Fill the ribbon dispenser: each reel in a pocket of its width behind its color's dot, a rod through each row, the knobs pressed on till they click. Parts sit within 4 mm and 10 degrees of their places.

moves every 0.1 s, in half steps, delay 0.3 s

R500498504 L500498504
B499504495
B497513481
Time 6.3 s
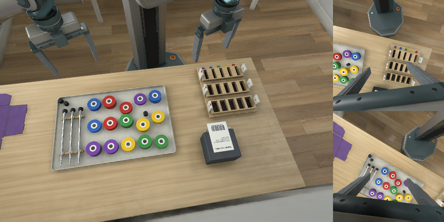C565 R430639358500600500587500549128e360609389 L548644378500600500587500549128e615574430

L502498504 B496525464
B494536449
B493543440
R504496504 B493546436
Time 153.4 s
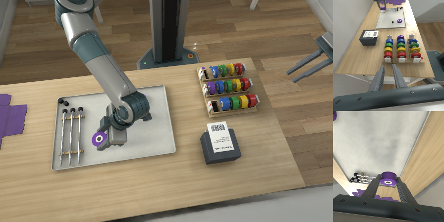C565 R451674305450586492515499401055e437597380 L627658360437574479469500595028e677608460

R670488563510500437500
R673492565510500437500
R673496565510500437500
R673498565510500437500
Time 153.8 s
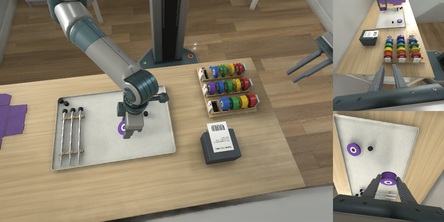C565 R477670314478598496515499401055e434596381 L627658360437574479469500595028e677608460

R671500565509500435500
R673502565509500435500
R671502565509500435500e502564495
R671504565509500435500e507568495
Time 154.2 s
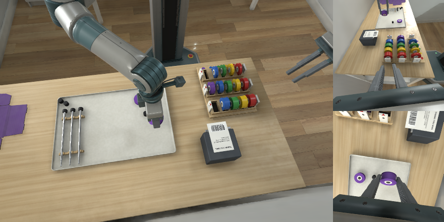C565 R504669324511599501515500401055e432601381 L627658360437574479469500595028e677608460

R670506563509502435500
R666512563510502437500
R653520557509500442500
R633532549508500449500
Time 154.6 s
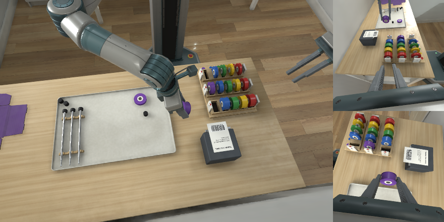C565 R531670334543590506515499401055e432610380 L627658360437574479469500595028e677608460

R600544537506500462500
R569552527503502473500
R539550516
R520540508
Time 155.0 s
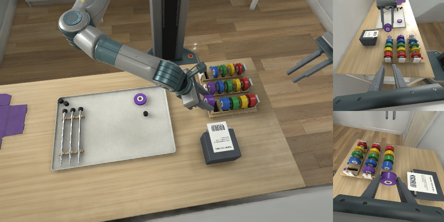C565 R554674342567573510515500401055e436624380 L627658360437574479468500595028e677608460

hold
hold
hold
hold
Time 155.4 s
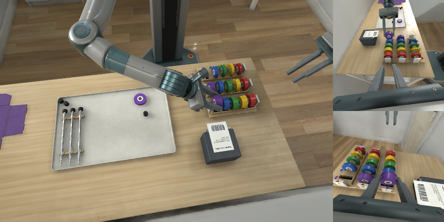C565 R561681345573567510514500401055e438632381 L627658360437574479469500595028e677608460

hold
R498500501
R499502503
R499504503
R499508503
R499510503
